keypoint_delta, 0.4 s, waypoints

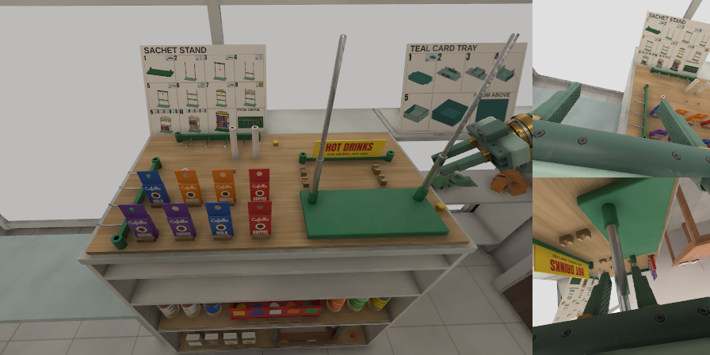R 390 337 414, -79 61 6, -7 0 -100, 30. L -448 92 249, -12 53 84, 99 8 8, 110. Base. Head -7 42. Camera 482, 0 68 74, 100 0 0

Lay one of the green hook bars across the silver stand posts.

R546430482509511500509512500 L454540526473480490634494528 B500500500
